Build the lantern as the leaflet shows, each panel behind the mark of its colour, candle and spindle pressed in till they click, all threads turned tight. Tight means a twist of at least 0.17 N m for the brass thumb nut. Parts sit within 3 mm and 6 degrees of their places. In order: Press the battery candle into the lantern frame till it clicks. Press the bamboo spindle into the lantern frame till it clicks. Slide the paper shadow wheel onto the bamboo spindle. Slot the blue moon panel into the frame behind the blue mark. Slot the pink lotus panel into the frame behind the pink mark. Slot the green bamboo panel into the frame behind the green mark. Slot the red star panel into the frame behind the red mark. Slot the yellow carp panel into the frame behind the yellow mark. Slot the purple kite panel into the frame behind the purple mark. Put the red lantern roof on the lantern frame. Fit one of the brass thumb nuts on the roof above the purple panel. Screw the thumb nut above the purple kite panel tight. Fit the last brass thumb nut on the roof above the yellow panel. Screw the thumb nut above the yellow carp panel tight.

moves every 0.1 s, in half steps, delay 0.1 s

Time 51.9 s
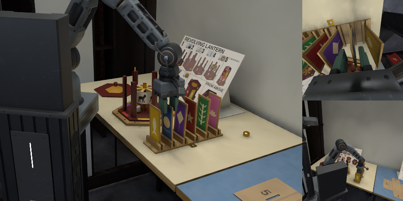C522 R514631548501600500414501450030e452526569

hold
hold
R500500500500500500470
hold
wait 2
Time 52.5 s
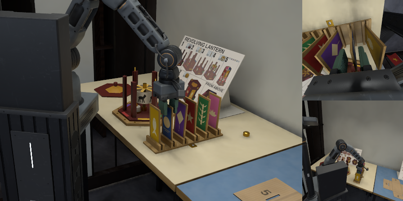C522 R514632548501600500414501450016e452527569

hold
hold
R500494500
R500472500
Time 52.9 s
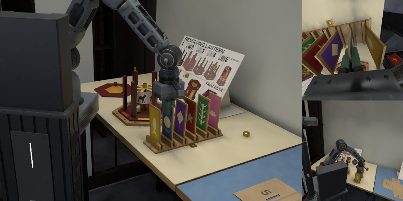C522 R514632548501600500414501450003e452526569

R500444500
R498420502
R499402504
R502398510
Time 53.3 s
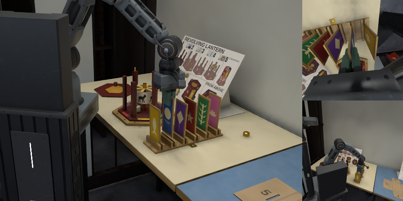C522 R514618548501600500414501450003e444522572

R503398520
R508406535
R511414551
R517434572
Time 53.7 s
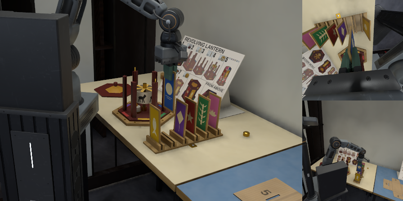C522 R515595556501600500413500450003e437519576

R520452588
R517468596
R510474600
R502478601
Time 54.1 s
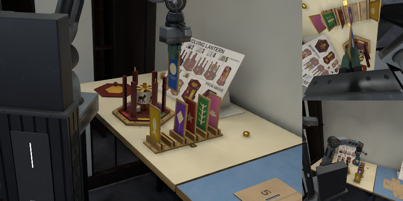C522 R519586575501600499413500450003e436519580

R496478602
R488478604
R479478601
R473480598
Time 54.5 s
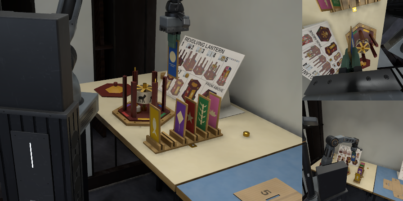C522 R518582595501600499413500450003e434518584

R468480597
R464486596
R463498590502500502500
R473526566
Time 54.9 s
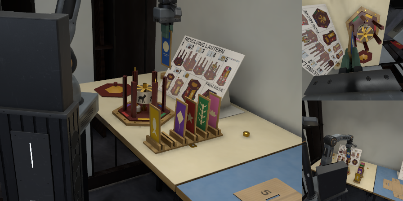C522 R510579618501600500413501450003e431518588

R484550537
R495550515
R499534504500500500500
R500518500
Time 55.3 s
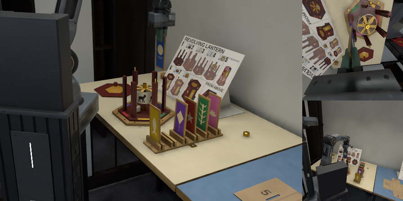C522 R508588623500600500413500450003e433519589

hold
hold
hold
R500506500
R500514498
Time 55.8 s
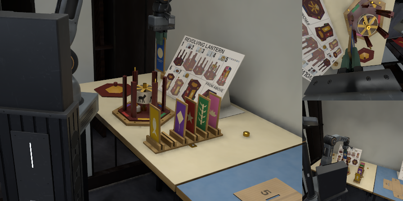C522 R508589623500600500413500450003e433519589

R500516498
R502512500
R502510500
R500508500
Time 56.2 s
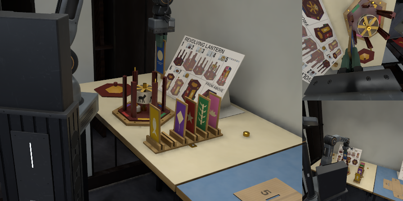C522 R509592623500600500413500450003e434519590

hold
R500502500
hold
R500500500
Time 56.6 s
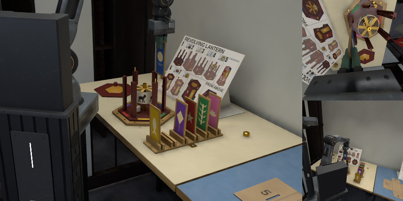C522 R508593623500600500414500450003e434519590

R500504500
R500526500
R500550500
R500566502
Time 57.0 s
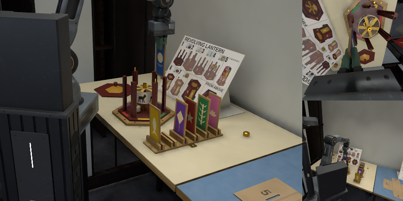C522 R508596623500600500414500450003e435519590

R500572502
R502574500
R502574500498500500500
R500574500
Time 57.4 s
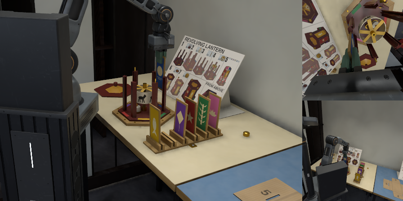C522 R509612623500600500414500450003e441522593

R500570502
R500556502
R500542502
R502530500
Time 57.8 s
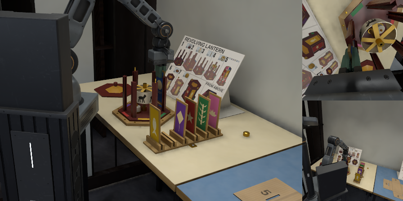C522 R508626623500600499414499450003e447525596

R502520500
hold
hold
hold
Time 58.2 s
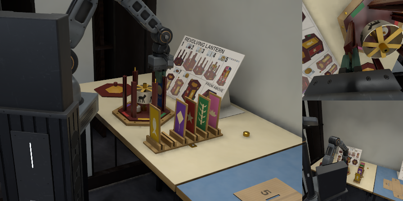C522 R509629623500600499414500450003e449525596

R500500502500500500527
hold
hold
hold
hold
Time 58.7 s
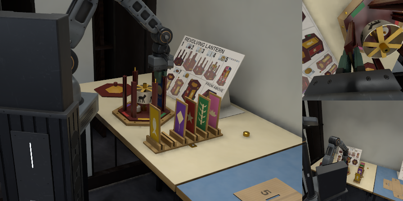C522 R509629623500600499414500450025e449525597

hold
R500484500
R500456500
R507430493
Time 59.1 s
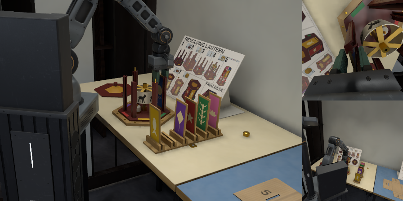C522 R509627623500600499414500450030e447524596

R519414480
R540426460
R561454443
R575478430
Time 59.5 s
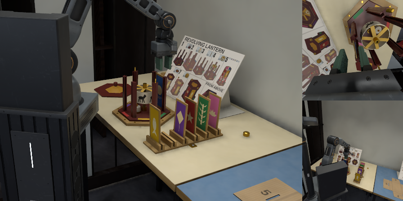C522 R514611617500600499414500450030e444523591

R578490425500500500500
R580494423
R580494423
R580494423
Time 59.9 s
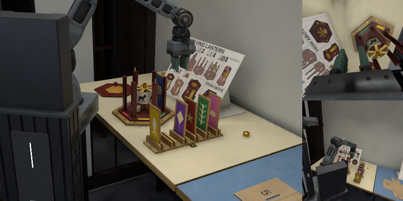C522 R533608599500600500414500450030e455527587

R580494423
R578496425
R578500425
R570514435500500498500
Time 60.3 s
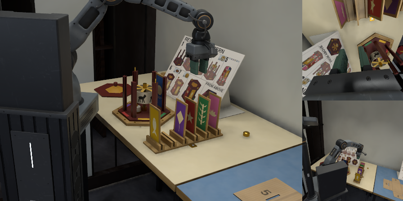C522 R548607584500600500414500450030e468536582

R554540450
R535550469
R516544485
R504528497
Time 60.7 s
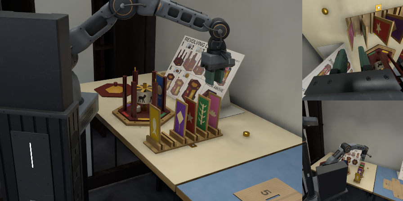C522 R558616574500600500414500450030e475545578

R500512500
hold
hold
hold
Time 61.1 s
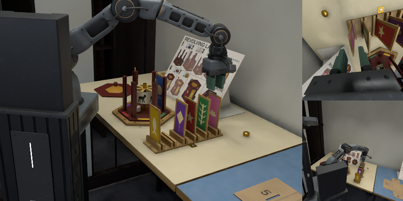C522 R558618574500600500414500450030e476545578

R498526498
R495550497502502500500
R497556496
R500546498500500500500
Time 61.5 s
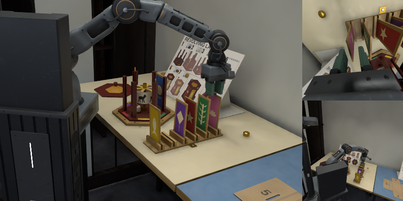C522 R557627573500600501413501450030e477547578

R500536500
R500526500
R500514500
hold
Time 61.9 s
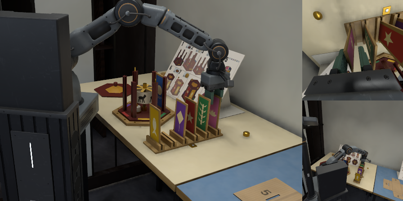C522 R557632573500600500413500450030e479549578

hold
hold
R498500500500500500470
hold
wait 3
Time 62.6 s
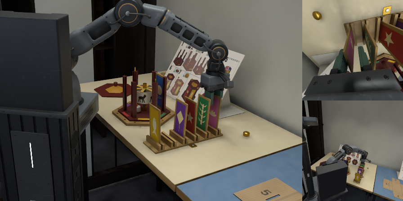C522 R557632573500600500413500450016e479549578

hold
hold
hold
R500484500
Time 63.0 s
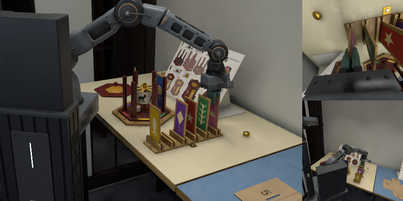C522 R557632573500600500413500450003e479549578

R500456500
R497428509500492500500
R492412524500480500500
R484416549500474500500
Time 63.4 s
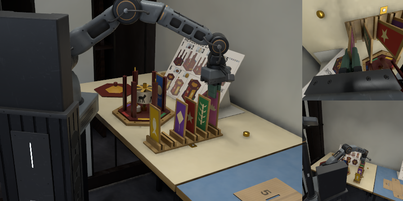C522 R557621575500600500416500446003e475544579

R477432575500472500500
R471448590500474500500
R468458595500474500500
R461462592500474502500
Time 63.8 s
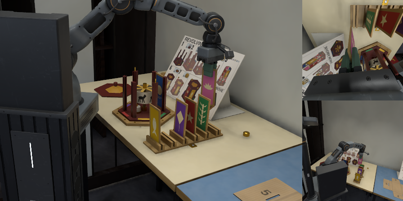C522 R552607591501600500428501431003e468537586

R457460589500474502500
R448458584500474500500
R439458580500472500500
R430458573500472500500
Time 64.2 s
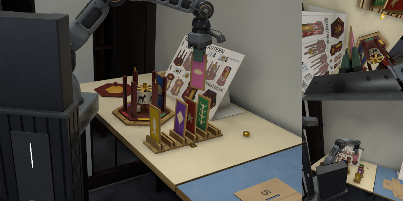C522 R542598610501600500443500418003e459531592

R424458564500472500500
R418456553500472502500
R413458546500472502500
R407460537500472502500
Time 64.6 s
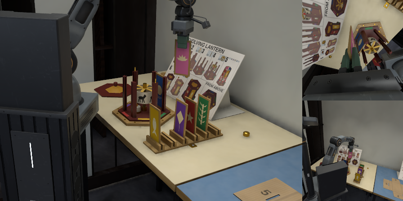C522 R526589624501600500462500408003e446523594

R403460527500474500500
R400462522502474500500
R398468518500474502500
R409492514500472502500
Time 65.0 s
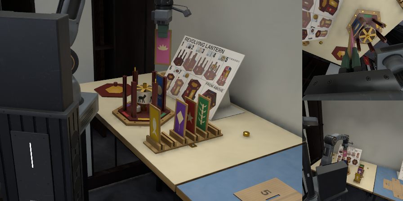C522 R502580631501600500483500401003e429518589

R435528510500472502500
R463548507500478502500
R486542502500488500500
R496526501500494500500
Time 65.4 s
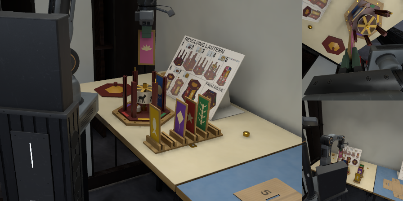C522 R493587632500600500499500400003e424517587

hold
R502502500
hold
hold
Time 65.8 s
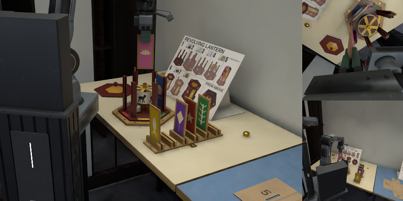C522 R493589632500600500500500400003e424517587

R500506500
R498512498
R498514498
R500512500
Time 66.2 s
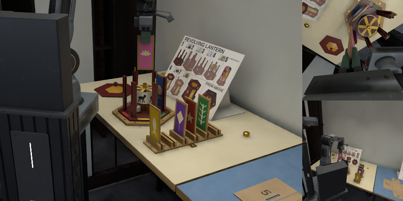C522 R492591632500600500500500400003e424517587

R500510500
R500508500
hold
hold
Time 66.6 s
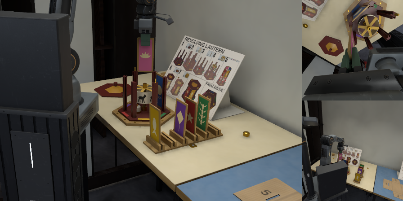C522 R492592632500600500500500400003e425517587

hold
R500526500
R500552500
R502570502
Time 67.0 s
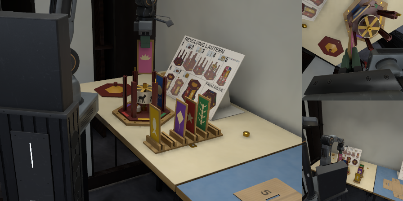C522 R492598632500600500500500400003e426517588

R502572502
R500574500
R500574500498500500500
R500574500
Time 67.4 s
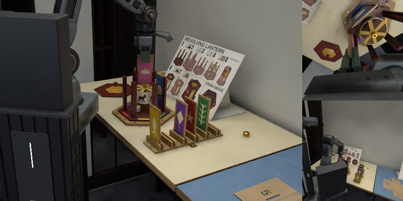C522 R493616632500600499500499400003e432519593

R500570502
R500558500
R500542500
R502530500
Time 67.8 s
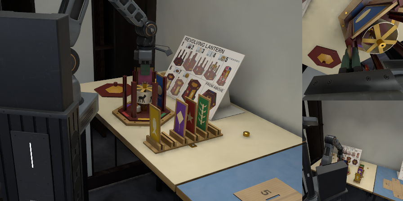C522 R492627632500600499501499400003e439521597

R502518500
R502508500
hold
hold
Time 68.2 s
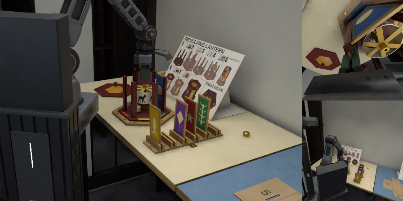C522 R492629632500600499501499400003e440522598

R500502502500502500527
hold
R502502500500500500500
hold
hold
